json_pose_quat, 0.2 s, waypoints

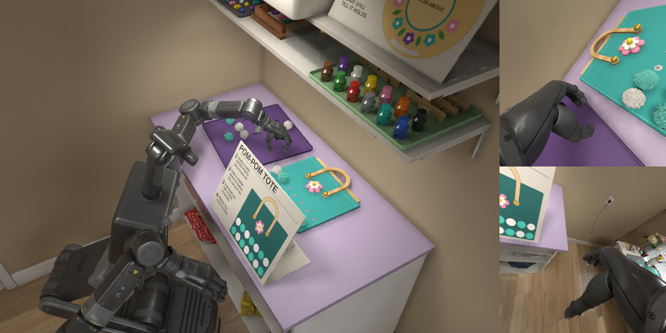R 320 -345 1043, 0 0 -100, 100 0 0, 96, tips 15 -12 123, 21 106 124, 4 106 125, -13 107 122, -28 104 102. L 517 436 872, 0 0 -100, -99 -12 0, 44, tips 15 -17 124, 24 -76 125, 6 -77 125, -10 -40 66, -22 -39 60. Base. Camera 514 -955 2060, -6 73 -68, 100 6 -3
{"right": {"position": [0.320, -0.345, 1.043], "rotation": [0.001, -0.707, -0.707, 0.001], "gripper": 0.096, "thumb": [0.015, -0.012, 0.123], "index": [0.021, 0.106, 0.124], "middle": [0.004, 0.106, 0.125], "ring": [-0.013, 0.107, 0.122], "little": [-0.028, 0.104, 0.102]}, "left": {"position": [0.517, 0.436, 0.872], "rotation": [0.001, 0.749, -0.662, 0.000], "gripper": 0.044, "thumb": [0.015, -0.017, 0.124], "index": [0.024, -0.076, 0.125], "middle": [0.006, -0.077, 0.125], "ring": [-0.010, -0.040, 0.066], "little": [-0.022, -0.039, 0.060]}, "base": [0.000, 0.000, 0.000]}

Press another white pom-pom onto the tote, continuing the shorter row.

{"right": {"position": [0.320, -0.346, 1.044], "rotation": [0.001, -0.707, -0.707, 0.000]}, "left": {"position": [0.445, 0.512, 0.873], "rotation": [0.002, 0.746, -0.666, 0.000], "gripper": 0.045, "index": [0.024, -0.077, 0.125]}}
